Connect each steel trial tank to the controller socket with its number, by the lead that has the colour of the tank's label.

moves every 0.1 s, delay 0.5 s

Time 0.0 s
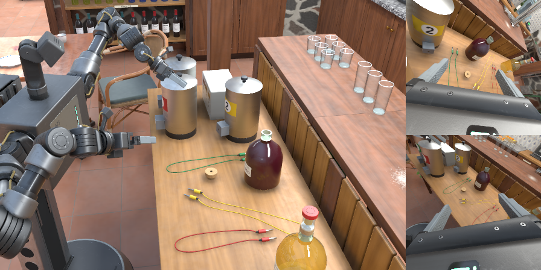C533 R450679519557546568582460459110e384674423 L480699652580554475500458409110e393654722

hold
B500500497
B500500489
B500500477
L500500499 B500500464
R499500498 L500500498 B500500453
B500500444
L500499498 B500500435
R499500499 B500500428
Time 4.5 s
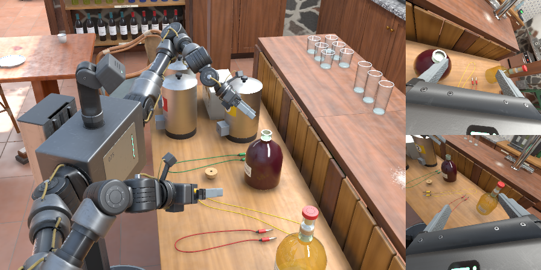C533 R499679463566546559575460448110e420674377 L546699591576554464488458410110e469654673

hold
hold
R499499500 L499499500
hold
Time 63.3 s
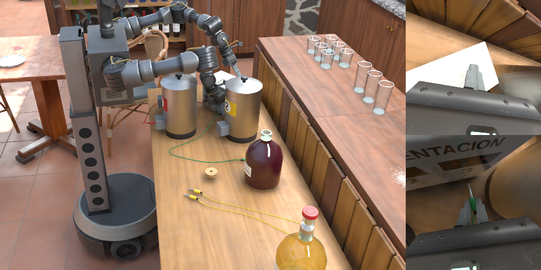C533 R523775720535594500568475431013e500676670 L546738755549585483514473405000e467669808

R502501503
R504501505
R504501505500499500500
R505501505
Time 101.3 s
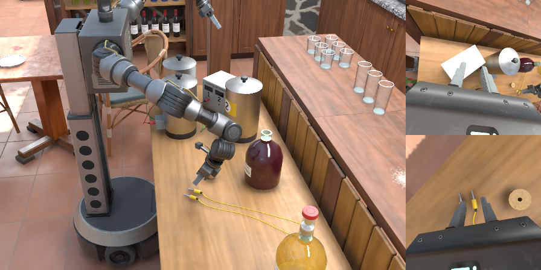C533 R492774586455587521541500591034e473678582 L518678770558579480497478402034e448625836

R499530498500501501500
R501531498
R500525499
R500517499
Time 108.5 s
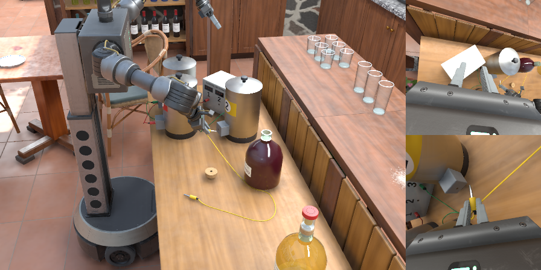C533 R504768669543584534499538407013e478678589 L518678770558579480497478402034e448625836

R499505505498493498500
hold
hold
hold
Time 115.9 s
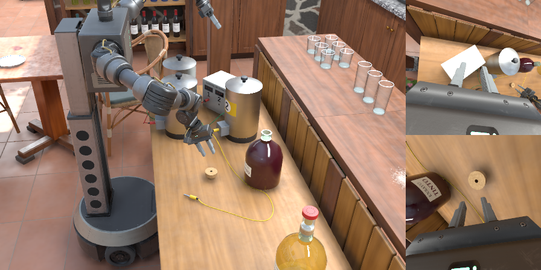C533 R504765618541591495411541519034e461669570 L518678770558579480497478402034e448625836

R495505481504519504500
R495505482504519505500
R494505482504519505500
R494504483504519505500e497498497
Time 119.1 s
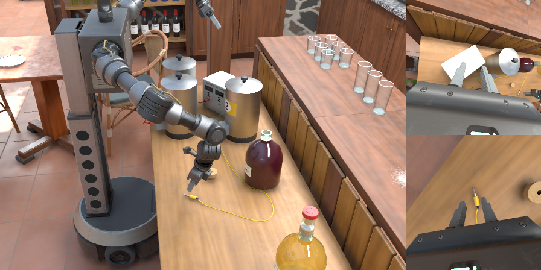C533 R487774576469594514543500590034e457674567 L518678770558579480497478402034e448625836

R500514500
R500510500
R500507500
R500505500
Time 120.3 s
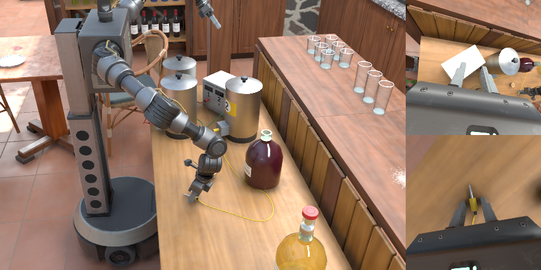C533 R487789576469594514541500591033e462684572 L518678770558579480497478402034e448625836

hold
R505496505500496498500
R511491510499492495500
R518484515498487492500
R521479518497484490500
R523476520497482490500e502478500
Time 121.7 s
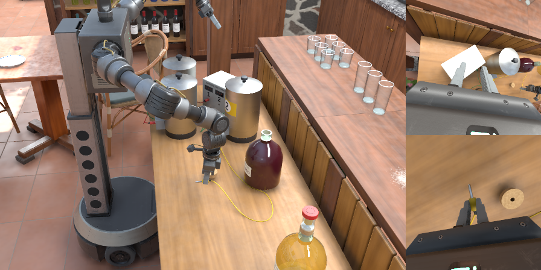C533 R502776589487599501504500600013e463673571 L518678770558579480497478402034e448625836

R515477527498480492500e507484508
R514478528498481493500e509485510
R512478529497481493500
R511479531497481493500
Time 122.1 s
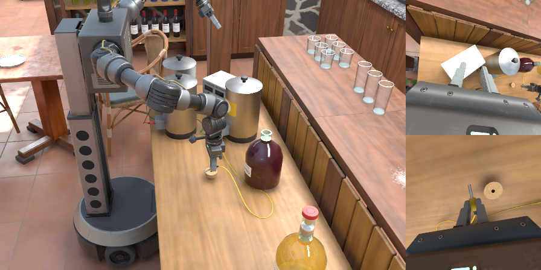C533 R508768597500600496482504598013e464668572 L518678770558579480497478402034e448625836

R509480532497480493500
R507480533498480494500
R505480534498480494500
R503481535497480495500
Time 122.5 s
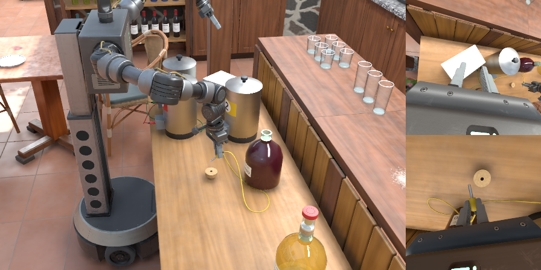C533 R515757609513599494455511588013e467662575 L518678770558579480497478402034e447626836

R501481535497480495500e510485515
R499482536497480495500
R497483536498480495500
R496484536498479496500
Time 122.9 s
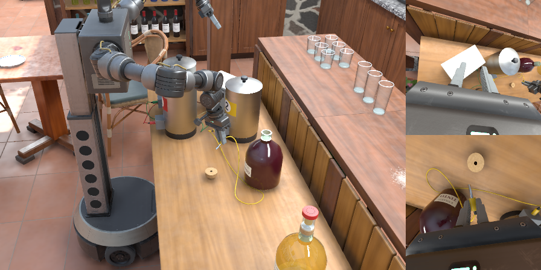C533 R519749622524597496434520572013e470658579 L518678770558579480497478402034e447626836

R495485535497480496500
R494485535497480496500
R493485535497480496500
R492486535497479496500e508487518
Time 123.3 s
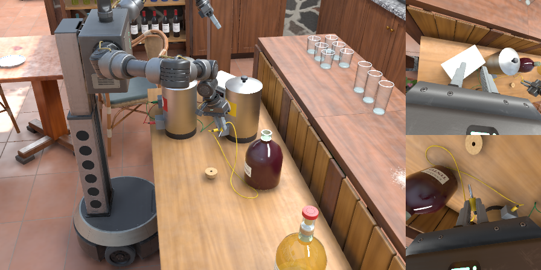C533 R519742636532595499418528550014e474653585 L518678770558579480497478402034e447625836

R490487534497479496500
R490488532497480497500
R491489532497480497500
R491490531497479497500
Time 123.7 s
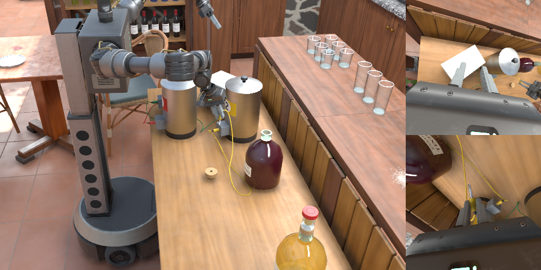C533 R517736650536593505409534525014e478649591 L518678770558579480497478402034e447626836

R491490531497479497500
R492490531496480497500
R493491531496480497500e506489522
R494491530496479497500
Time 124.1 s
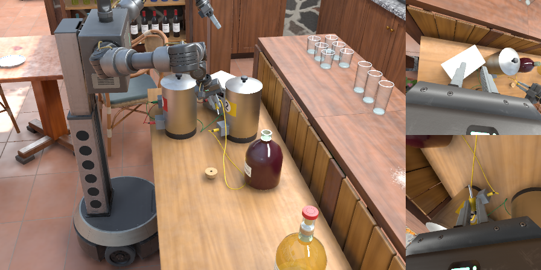C533 R513731664538592512408539497014e481644599 L518678770558579480497478402034e448625836

R495492529497479497500
R495492530497480497500
R496493529497480497500
R497493529497480497500
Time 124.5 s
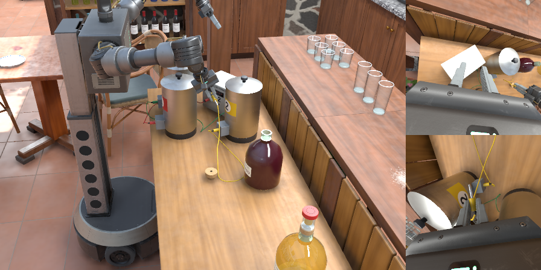C533 R510727676538591518415542469014e484642606 L518678770558579481497478402034e448625836

R497495529497479497500
R498496529497479497500
R499497529497479497500
R500498528497480497500
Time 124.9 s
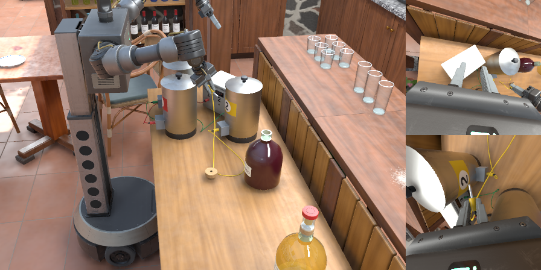C533 R508724687536590524427543447014e486639614 L518678770558579480497478402034e447626836

R500500528497480497500e504499520
R501503528497480496500
R502505527498479496500 L500502500500500500495
R502509526498479497500 L504512499501500500500
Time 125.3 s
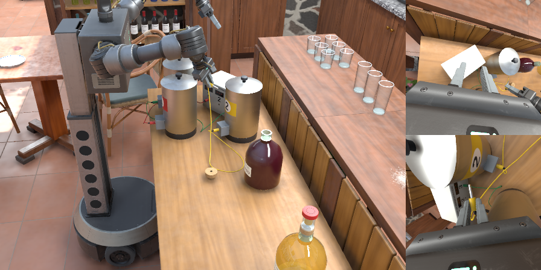C533 R507722700532590530450542425014e488638621 L518678770558579480497478402034e447625836

R503512525498480497500 L509523497502500501484
R504517523497480496500 L515537495504499502500
R504522522497480496500 L518547495505499502490
R505527521497480496500 L517553496506498502500
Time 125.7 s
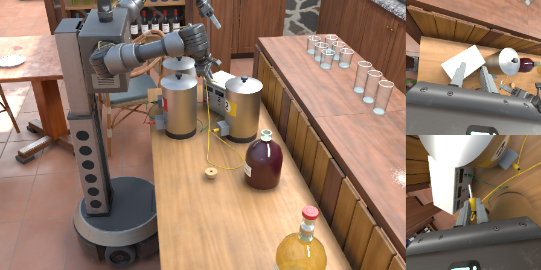C533 R507722711527590534475541412014e489638629 L518678770558579480497478402034e448625836

R505532520498480496500 L514554498506498503494e525521483
R504537518498479496500e505523520 L512554500507498503500e524521482
R503542516498479496500 L510555500507498502500e522524485
R503547515498480495500 L509555501506498501500e520528487
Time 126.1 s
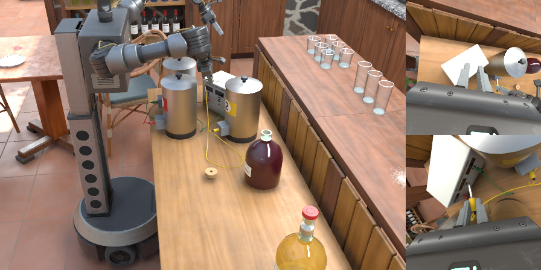C533 R508728721521590537503538407014e492643636 L522688769557581484498482402011e452629834

R501552514499480495500 L507555502505498502500e518529487
R500554513499481495500 L506550503504499502500
R499552510500483496500 L504542502503499501500
R498543508501487496500 L502530501502499501500
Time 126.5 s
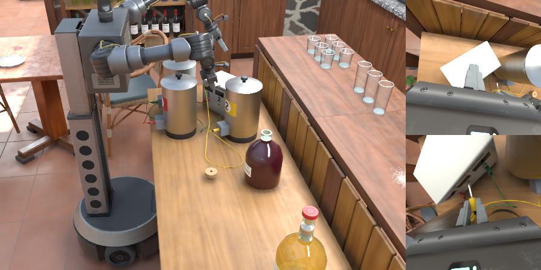C533 R510741729514591539531533411014e494652644 L528710768554584493501491400000e463637827

R497533506501490497500 L501518500
R497522504500493498500 L500508500501500500500
R498514502500496499500
R499507501500498499500
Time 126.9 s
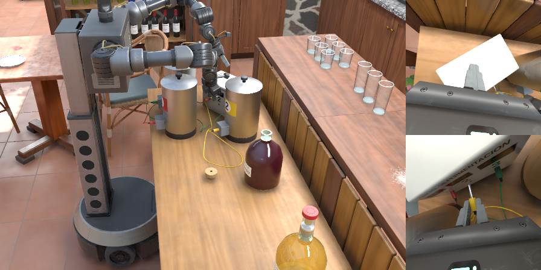C533 R510762734509591540556529422014e495665652 L531731769552586499503497400000e470649821

hold
hold
hold
R500499500
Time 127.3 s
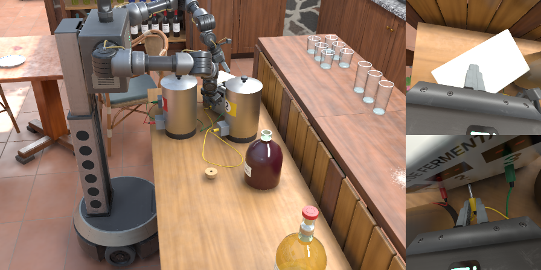C533 R509775737506590542566528431014e494676656 L532738769551586501504499400000e473655820

hold
hold
R500499500
hold
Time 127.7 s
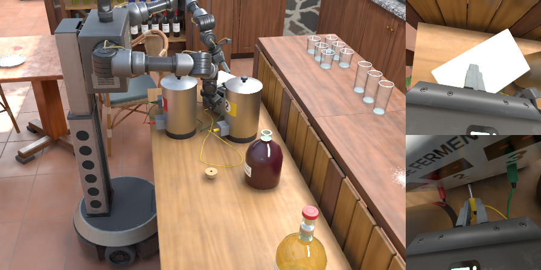C533 R509776737507590542567527431014e494677657 L532738769551586501504499400000e473655820

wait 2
R502501501
R504502502501500500500
R505502504
R506501505
R506500506
R505500505
R503499504
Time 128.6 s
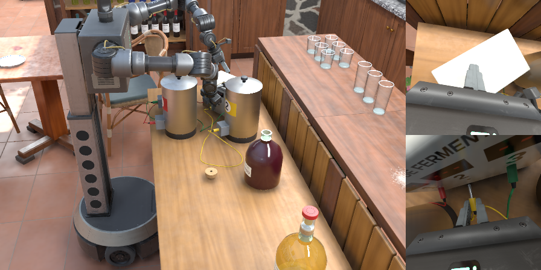C533 R510776737507590542567527431014e494677657 L532738769551586501504499400000e473655820

R502499501
hold
hold
R502500501 L500511500
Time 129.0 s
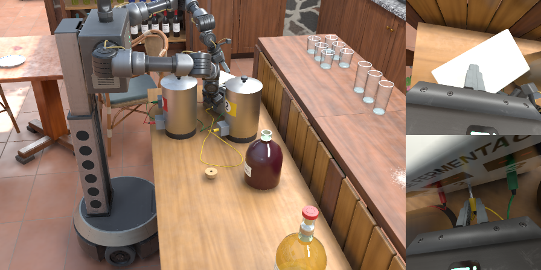C533 R512776739506590543567528432014e494678659 L532738769551586501504499400000e473655820

R504500503 L500522500
R506500505 L500525500
R507499506 L500519500
R508499508 L500514499
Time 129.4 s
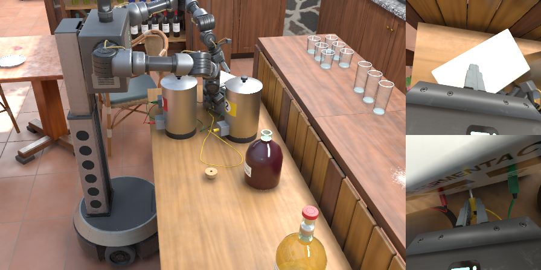C533 R513776740506590543568528432013e493679660 L532738769551586501504499400000e473655820

R510499509 L498512499
R512500511 L498512498
R515500514 L497512497
R513500512 L496512496
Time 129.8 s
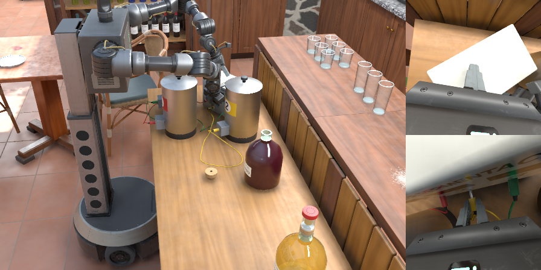C533 R514776740506590543567528432013e493679661 L532744769551586501504499400000e473659819

hold
R505500503 L498507498
R500500499 L501501500e499493500
R498499498 L502490502
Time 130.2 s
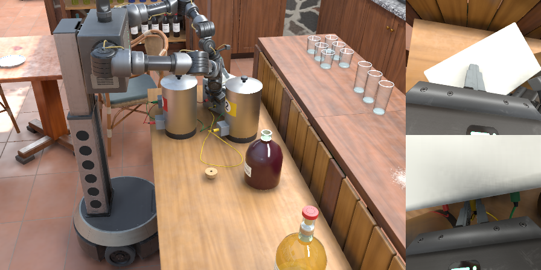C533 R516776743506591542567528431013e492680665 L532746769553585502504500400000e474661819

L502480502
R498499498 L500480500
L498490499
hold
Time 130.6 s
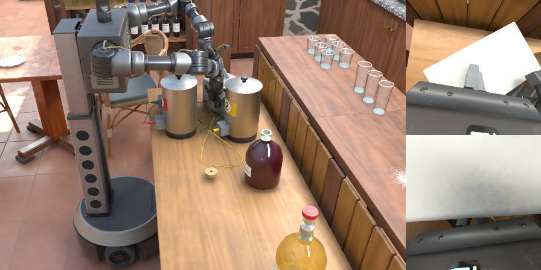C533 R517776744505591542567528432013e492680667 L531746768554584502504500400000e474661819

hold
hold
hold
hold
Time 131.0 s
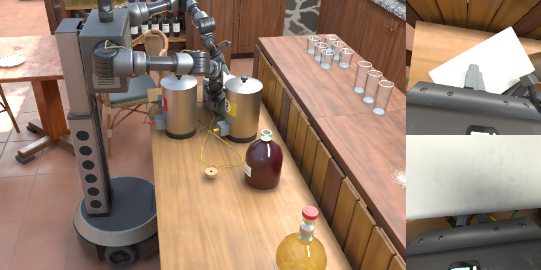C533 R517776744506590543567528432013e492680665 L532741769552586501504499400000e473656819

L499499498
hold
hold
hold
R498499497500500500520 L500497502500504500500
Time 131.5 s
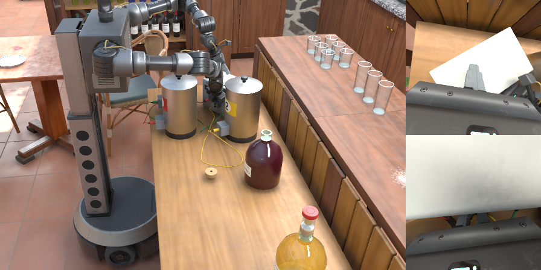C533 R517776744506590543567528431013e492680665 L532741769551586501504499400000e473656819

R497499496 L501494506500508499500
R496495494 L502490510500512499500
R496489493 L502488512500515499500
R497484491e504485490 L503488513499517499500
R496482490500500500492e504482488 L503489514499517499500
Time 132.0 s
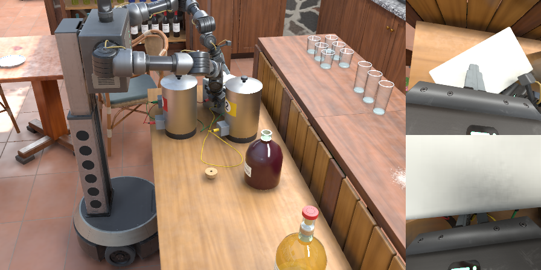C533 R517776744506590543567528431013e492680665 L532741769551586501504499400000e473656819

R497479495499502498500e503480494 L504489514499517498500
R495476501498503495467e501477501 L503488514499517498500
R492469510498505493500 L502490511499514499500
R487465516499506494500 L501492509500511499500
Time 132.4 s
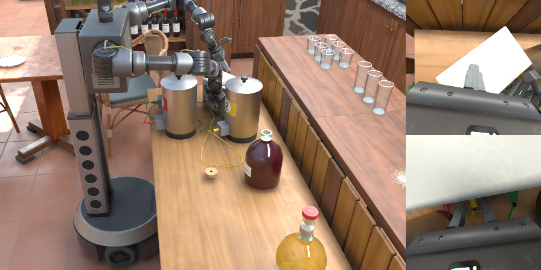C533 R516774742507590543567528431033e493678662 L532738772552585494489499401000e468655826

R484471519501505501500
R484480520504502509500 L501498502500502500500
R486489518506500513500
R488493515507499514500 L501500500500500500500
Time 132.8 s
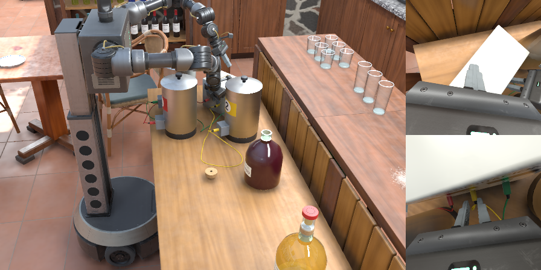C533 R515766740510590542566525430011e494670660 L534733778550584481466499406000e461655836

R490495511506498513500
R493496508505498510500 L499500500
R495498504
hold
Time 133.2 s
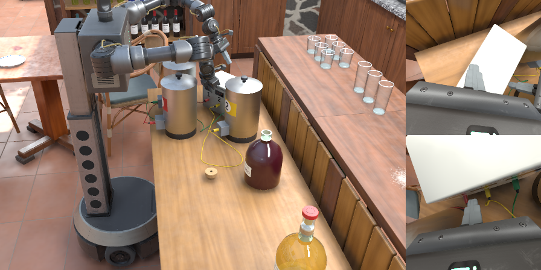C533 R509755747513590542562526426000e493663663 L534731780549584476457499410000e458655839

hold
hold
R500500500
L500500500
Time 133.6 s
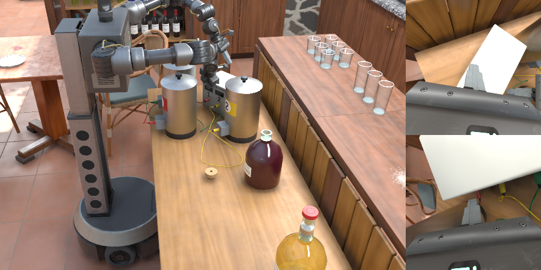C533 R505753752498587549558541429000e493666662 L534731780549584476457499410000e458655839

R500501500 L500501501
hold
R500501500
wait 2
R503500504500500501500
R506499508
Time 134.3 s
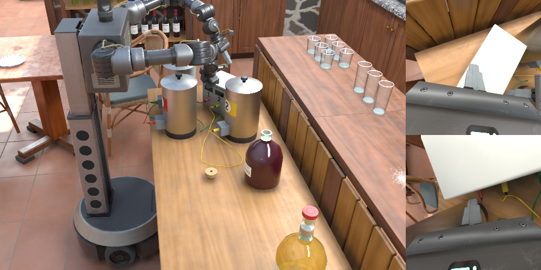C533 R504753752495587550557543430000e494667662 L534731780549584476457499410000e458655839

R507500510
R506500510 L501500500
R506501511
R507500514 L500500499
R510499517
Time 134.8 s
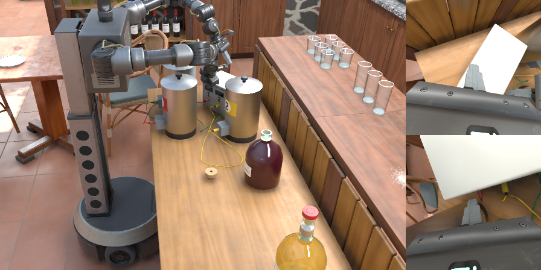C533 R505753753495587550557543430000e493667662 L534732780549584476457499410000e458655839

R512500520
R514501520
R514501518
R512500514
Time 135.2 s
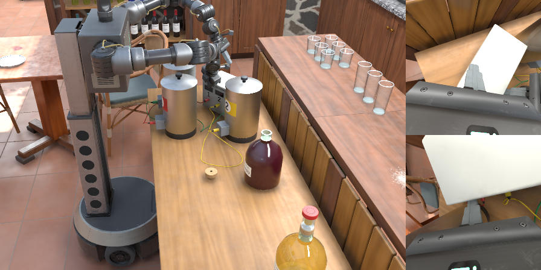C533 R506753756493587549557544430000e492668667 L534731780549584476457499410000e458655839

hold
R505497504
R502495498
R504493491501502496500
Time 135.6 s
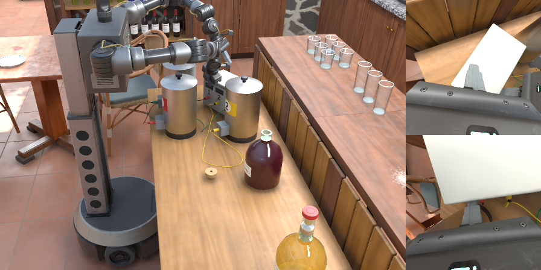C533 R507753760492587548557544430000e490669673 L534731780549584476457499410000e458655839

R510491484500504493500
R513485472497505490500
R513478460495505487500 L501501499
R511472453494506486500e503461466 L504500489503501500500
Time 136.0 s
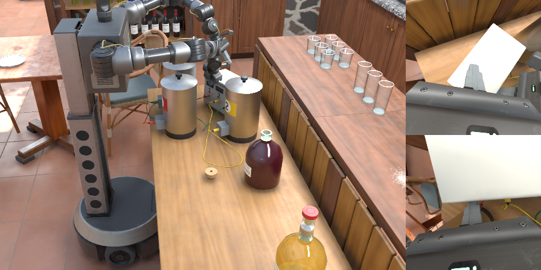C533 R507753763492587548557544430000e490669675 L534731780549584476457499410000e458655839

R509469451494506486500 L508502478505503499500
R508468452494505487500 L515504465508505498500
R508470452494505489500 L520507458509506498500
R504472453494504491500 L521508452508508498500e533497451
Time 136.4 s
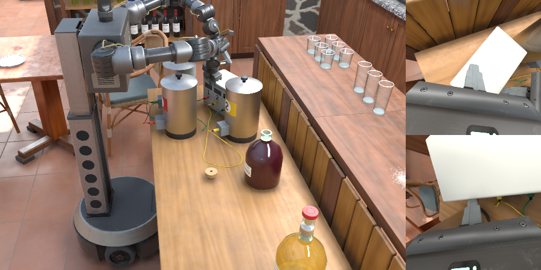C533 R510749756501588547557538428000e492664667 L535732781549584475457499410000e458655839

R500473452494504492500 L519508451506509498500e528500453
R496474451495503493500 L516507449504511499500e525502453
R493476450495503495500 L513508449503512501500
R490478449495503496500e487473465 L512508448500513502500
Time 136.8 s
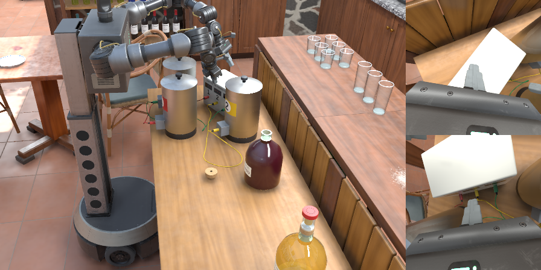C533 R513739740519589540557523421000e493649654 L537732775549584478454503411000e464655832

R488481449495502496500e485475466 L510509447497515504500
R486484450496502497500e484478465 L507508453494515505500
R486485451496502498500e483481464 L504508458493515506500
R487487458497502499500 L502505470494511505500
